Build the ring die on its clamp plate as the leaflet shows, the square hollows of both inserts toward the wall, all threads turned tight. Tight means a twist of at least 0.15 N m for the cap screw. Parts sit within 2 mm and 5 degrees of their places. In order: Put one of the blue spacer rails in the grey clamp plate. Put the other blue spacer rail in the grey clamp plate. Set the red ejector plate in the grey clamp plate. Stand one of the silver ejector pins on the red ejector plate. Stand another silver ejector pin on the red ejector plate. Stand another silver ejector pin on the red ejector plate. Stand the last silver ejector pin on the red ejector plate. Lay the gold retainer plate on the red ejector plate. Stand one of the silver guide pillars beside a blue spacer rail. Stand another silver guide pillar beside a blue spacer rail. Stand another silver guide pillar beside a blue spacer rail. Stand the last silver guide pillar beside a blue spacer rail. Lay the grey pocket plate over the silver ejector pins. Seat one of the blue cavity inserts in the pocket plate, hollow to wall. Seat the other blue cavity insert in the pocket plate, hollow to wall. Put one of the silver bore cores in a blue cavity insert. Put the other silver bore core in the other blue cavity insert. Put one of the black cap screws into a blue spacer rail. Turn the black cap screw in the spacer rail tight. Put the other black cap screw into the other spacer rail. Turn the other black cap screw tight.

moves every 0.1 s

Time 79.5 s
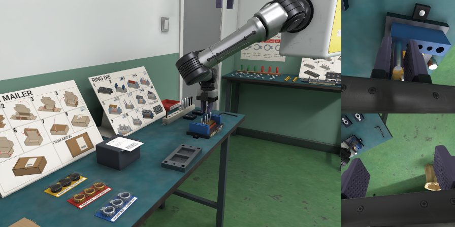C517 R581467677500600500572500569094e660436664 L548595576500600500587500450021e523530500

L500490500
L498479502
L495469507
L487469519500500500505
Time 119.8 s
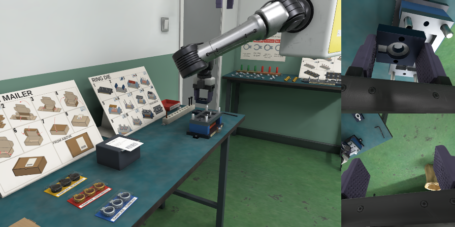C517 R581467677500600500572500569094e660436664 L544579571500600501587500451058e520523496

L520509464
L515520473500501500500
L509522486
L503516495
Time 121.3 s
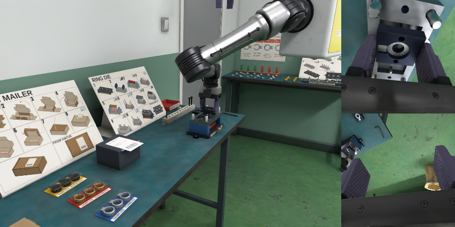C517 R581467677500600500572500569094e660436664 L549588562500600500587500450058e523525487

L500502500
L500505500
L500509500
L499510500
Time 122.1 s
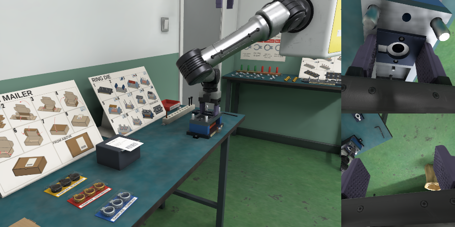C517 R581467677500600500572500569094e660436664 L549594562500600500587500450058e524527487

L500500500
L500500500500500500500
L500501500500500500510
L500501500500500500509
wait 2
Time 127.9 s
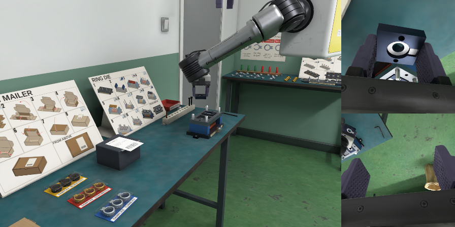C517 R581467677500600500572500569094e660436664 L542581602499600500599501512058e526532524

L499499458500444499500e500510458
L499499458500445500500e501508458
L499499458500445500500e503508458
L499499458500445500500e506508458
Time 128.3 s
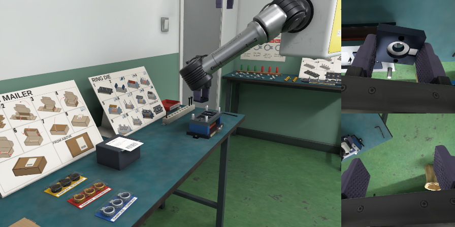C517 R581467677500600500572500569094e660436664 L542581585500600500561500579058e527536506

L499500459500444500500e507506458
L499499458499444500500
L499499458499445500500
L499500458500445500500
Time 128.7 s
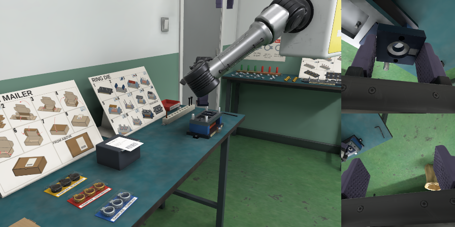C517 R581467677500600500572500569094e660436664 L541581567500600500485500599058e530538489

L499502459500445500500
L499503460500446500500
L499507465500452500500e511493464
L500510471500461500500
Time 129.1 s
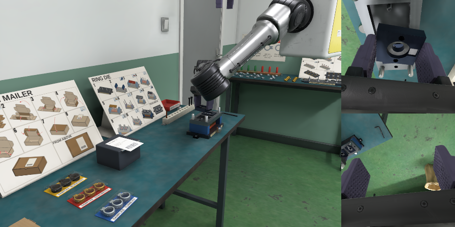C517 R581467677500600500572500569094e660436664 L541584552500600500423500564058e536537472

L500511482500476500500
L500511491500488500500
L499507497499495500500
L500502499
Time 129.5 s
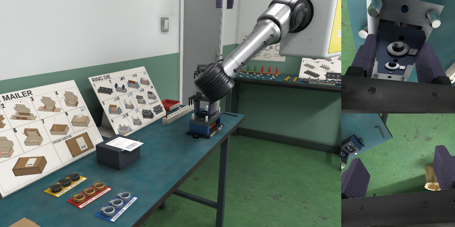C517 R581467677500600500572500569094e660436664 L541588548500600500413500550058e538536466

hold
L500499500
hold
L500502501
L500505501
L500509501
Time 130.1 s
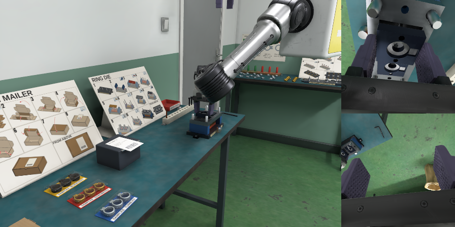C517 R581467677500600500572500569094e660436664 L541589548500600499413501550058e539537467

L500510500
L500509500
L500507500501500501500
L499504500
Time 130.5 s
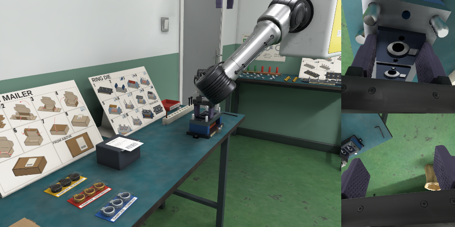C517 R581467677500600500572500569094e660436664 L541593548500600500413500550058e540538467

hold
hold
L500500500499500500510
L500500500500500500509
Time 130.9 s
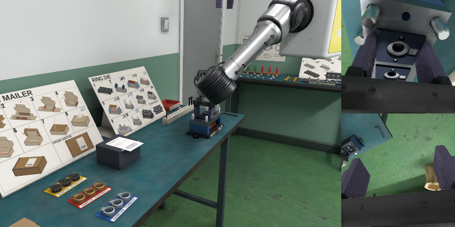C517 R581467677500600500572500569094e660436664 L541593548500600500413500550058e540539467

hold
hold
hold
hold
L500499500
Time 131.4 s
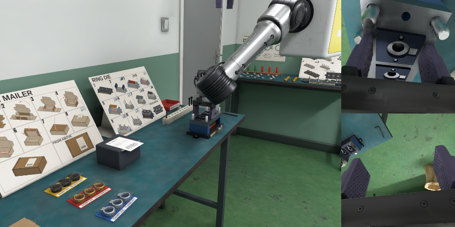C517 R581467677500600500572500569094e660436664 L541593548500600500413499550067e540539467

L501494500499502500500
L502489499500505500469
L507488499500517500500
L513489499500529500500
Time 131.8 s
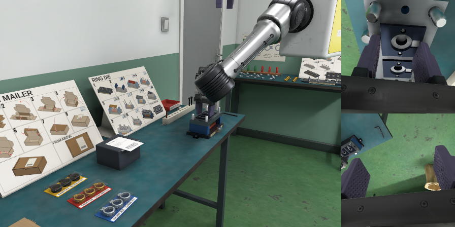C517 R581467677500600500572500569094e660436664 L543589548499600500423500564045e539537466

L517493499500536499500
L517496499500538499500
L517499498500539500500
L517500499500539500500e494494504
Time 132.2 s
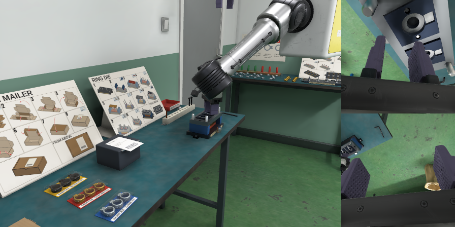C517 R581467677500600500572500569094e660436664 L549588547500600500461500592036e536534467

L518501499500539500500e494495504
L517502499500539500500e495497505
L518505498500539500500
L517508498499538500500
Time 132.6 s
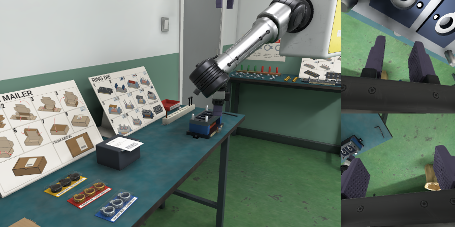C517 R581467677500600500572500569094e660436664 L557590547499600500523500597036e534533469

L514517499500532500500
L511524499500523499500
L506524499500512499500
L502518500500505500500
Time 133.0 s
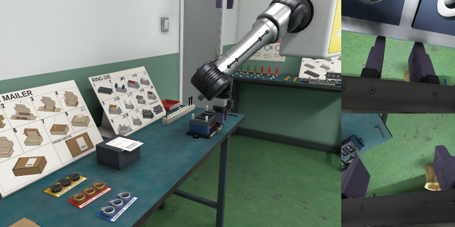C517 R581467677500600500572500569094e660436664 L561597546500600500549500587036e536536470

L500510500
hold
hold
hold
L499503500
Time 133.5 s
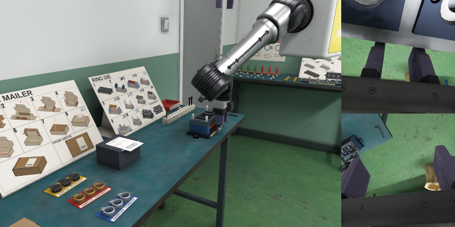C517 R581467677500600500572500569094e660436664 L561600546500600500550500586036e536537470

L500507500
L501513500
L501517500
L500515500
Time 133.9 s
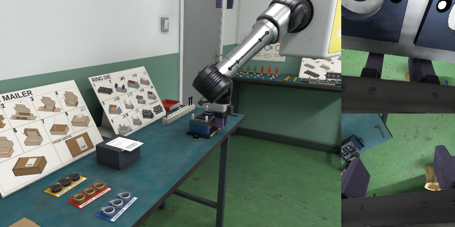C517 R581467677500600500572500569094e660436664 L561605547500600500550500587036e538539471

L500510499
L500505500
L500502500
hold
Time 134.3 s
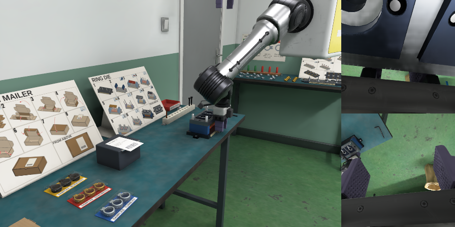C517 R581467677500600500572500569094e660436664 L561608546500600500550500587036e538540471

L500499500500500500464
L500500500
hold
hold
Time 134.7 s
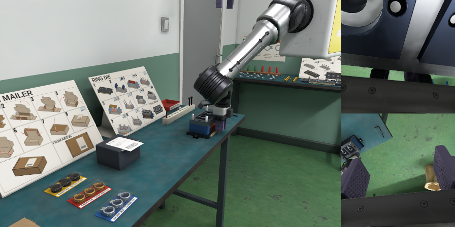C517 R581467677500600500572500569094e660436664 L561608546500600500550500587022e538539471

hold
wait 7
L501495499
L501488499
L500477500
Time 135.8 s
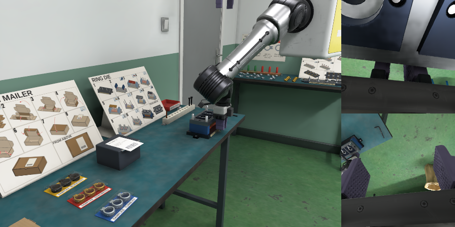C517 R581467677500600500572500569094e660436664 L562605546500600500550500586021e538539471

L498467501
L497458502
L496455505500503500500e486484505
L488463517500508500500
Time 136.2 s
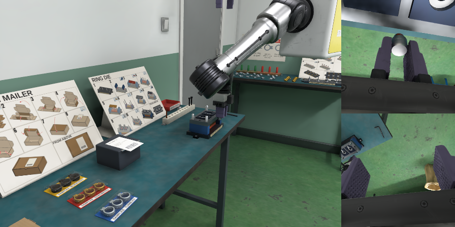C517 R581467677500600500572500569094e660436664 L561592547500600500550500586021e534533470

L479476528500514500500
L477491532500516499500
L479502528500514500500
L486509518500509500500
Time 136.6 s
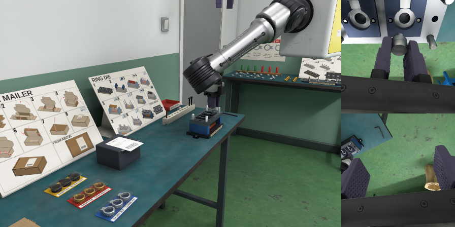C517 R581467677500600500572500569094e660436664 L552584559500600500567500574021e529533480

L493510509500505500500
hold
L500502501
L500500500
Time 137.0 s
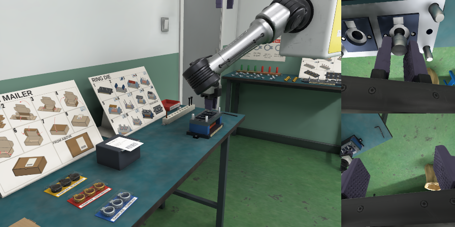C517 R581467677500600500572500569094e660436664 L550587561500600500571500571021e529534482

hold
hold
L500503500
L500506500
L500509500
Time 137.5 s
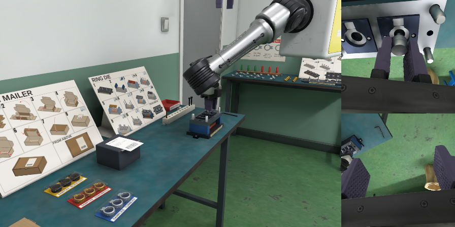C517 R581467677500600500572500569094e660436664 L550588561500600500571500571021e530535482

L500510500
L500509500
L500508500
L500505500
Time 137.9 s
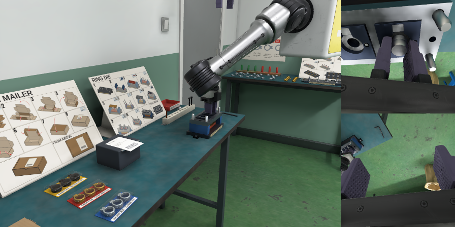C517 R581467677500600500572500569094e660436664 L550592561500600500571500571021e531536482

hold
hold
L500501500500500500510
hold
hold
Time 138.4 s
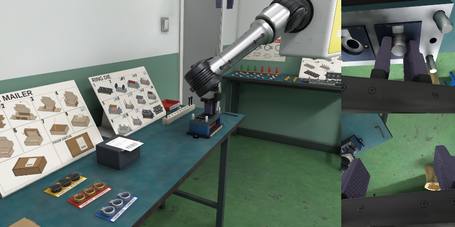C517 R581467677500600500572500569094e660436664 L550592561500600500571500571021e531536482

hold
hold
hold
L500496500
L500489500
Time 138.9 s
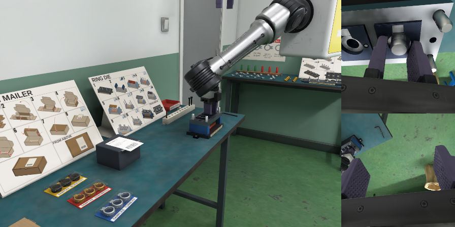C517 R581467677500600500572500569094e660436664 L551591561500600500571500571031e531536482

L496483507500499501505
L490478520500498500500
L484483534500497500500
L478493544500495500500
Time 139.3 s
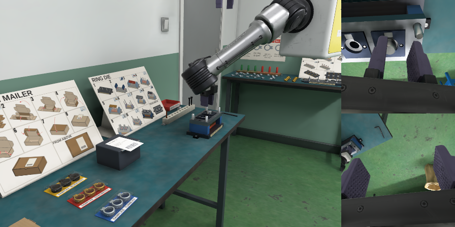C517 R580467677500600500572500569094e660436664 L546584570500600500568500573035e529536488

L475504549500495500500
L474509551500495500500e500506547
L474511551500494500500
L474511551500494501500
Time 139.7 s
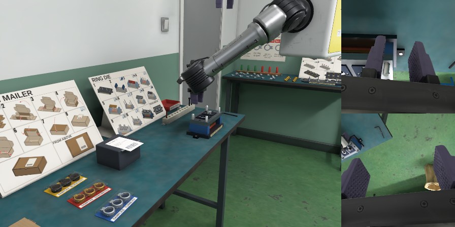C517 R581467677500600500572500569094e660436664 L536587589500600500563500578036e529539507

L475511550500495501500
L475511550501495501500
L474511551501494500500
L474512551500494500500
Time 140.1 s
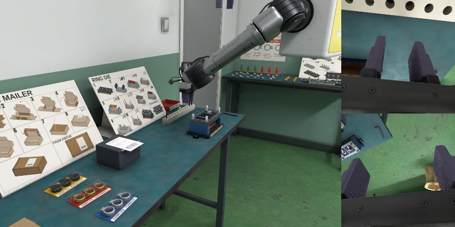C517 R581467677500600500572500569094e660436664 L524592612501600500555500583036e532539529

L475513549500495501500
L477515545501495501500
L482515534501496501500
L489514521
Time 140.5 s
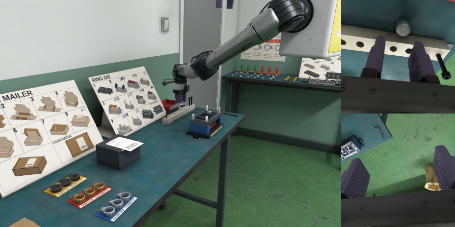C517 R581467677500600500572500569094e660436664 L516598629501600500550500586036e540535551

L494510510
L497506503
hold
hold
hold
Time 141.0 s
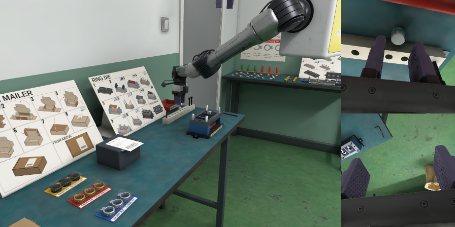C517 R581467677500600500572500569094e660436664 L515600631500600500550500586036e543533556

L500503500
L499507500
L500513500
L500517500
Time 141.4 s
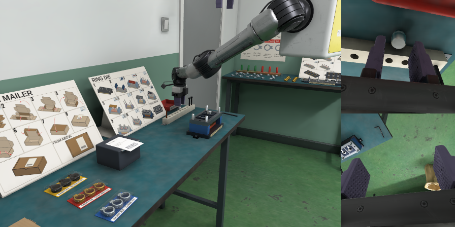C517 R581467677500600500572500569094e660436664 L515603631500600500550500586036e544534558

L500515500
L500510500
L500505500
hold
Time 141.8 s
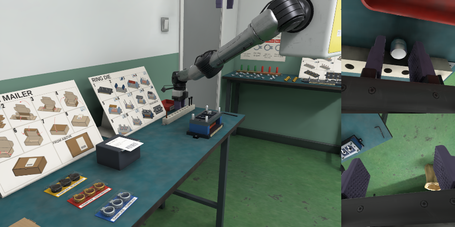C517 R581467677500600500572500569094e660436664 L515607631500600500550500586036e547534560

hold
L500500500500499500464
hold
hold
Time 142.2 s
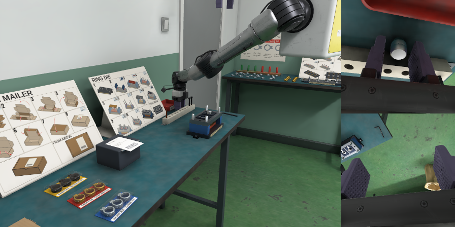C517 R581467677500600500572500569094e660436664 L515608631500600500550500587036e547534560

hold
hold
hold
L499500500
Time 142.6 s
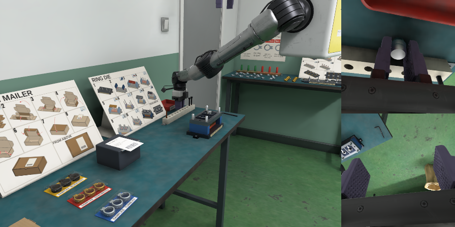C517 R581467677500600500572500569094e660436664 L515608631500600500550500587021e547534560

hold
hold
hold
L500494500
L501486499500501500500
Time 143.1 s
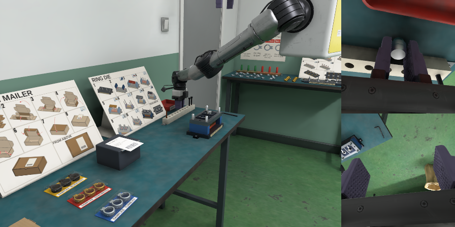C517 R581467677500600500572500569094e660436664 L515606631500600500550500587021e546534560

L502475491500504500500e479502473
L506468479500508500500e471503458
L510471464500512500500
L515479453499516499500
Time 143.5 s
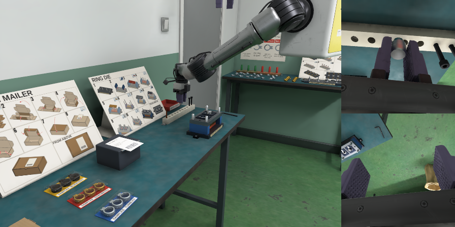C517 R580467677500600500572500569094e660436664 L518594620499600501560500580021e536535544

L517487447499519499500
L518490446499520499500
L517492445500520499500
L517493445500520499500
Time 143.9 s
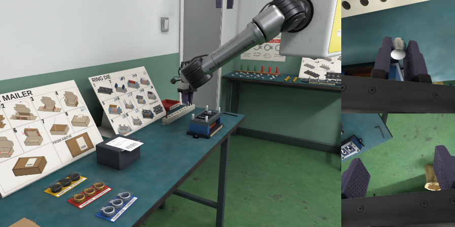C517 R581467677500600500572500569094e660436664 L525590598499600501580500560021e529537519

L517493445499520499500e488490446
L517492446499520500500e490486449
L517492446500520500500e493484449
L517492446500519499500
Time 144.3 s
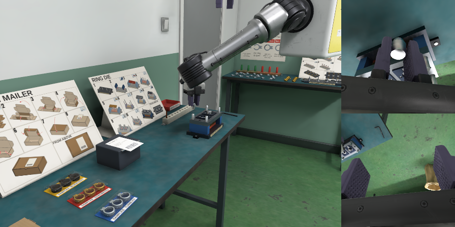C517 R581467677500600500572500569094e660436664 L532587576499600501594501535021e525532497

L517493446499519499500
L517493446499520499500
L516496450500519499500
L514500456500516500500
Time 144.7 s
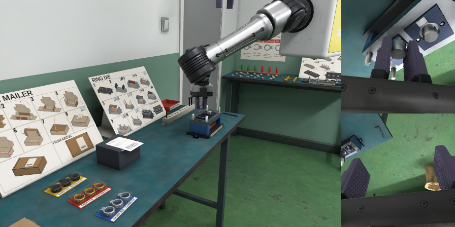C517 R581467677500600500572500569094e660436664 L538585557500600500599500512021e525523477

L510504469500511500500
L506506482499507500500
L502504493
hold
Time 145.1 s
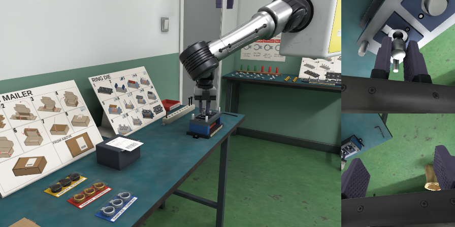C517 R581467677500600500572500569094e660436664 L541587548499600500600501500021e526520470

L500500500
hold
L500501500
L500503500
L500506500
L500508500
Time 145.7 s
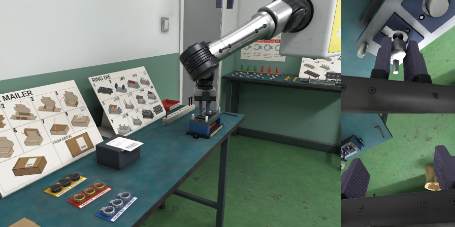C517 R581467677500600500572500569094e660436664 L541587548499600500600501500021e526520470

L500510500
L500510500
L500508500
L500504500501500500500
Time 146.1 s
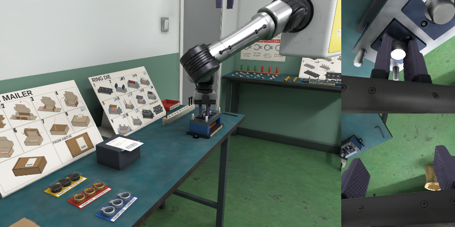C517 R581467677500600500572500569094e660436664 L541592548499600500600501500021e527522471

hold
hold
L500500500
L500500500500500499510
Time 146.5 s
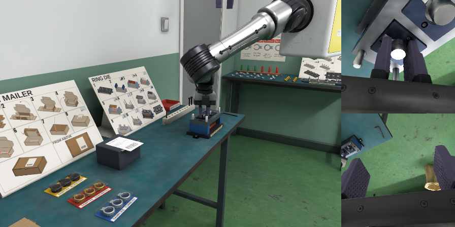C517 R581467677500600500572500569094e660436664 L541592548500600500600500500021e527522471

hold
hold
hold
hold
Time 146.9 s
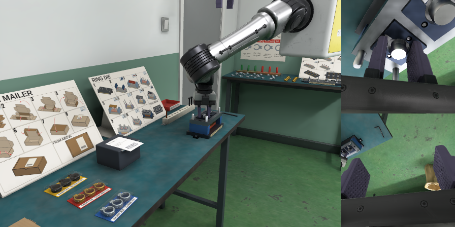C517 R581467677500600500572500569094e660436664 L541592548500600500600500500031e527522471

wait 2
L500494500
L500487502500500500496
L498482514500502500500
L496481530500505500500
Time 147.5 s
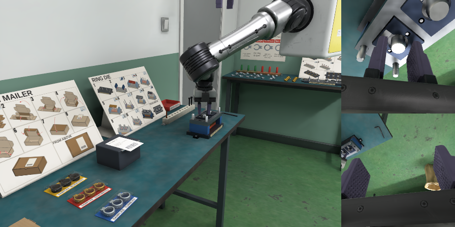C517 R581467677500600500572500569094e660436664 L541589548500600500600500500031e526521472

L494487545500508500500
L493494553500509501500
L493499555500509500500e495516553
L494501555500509500500
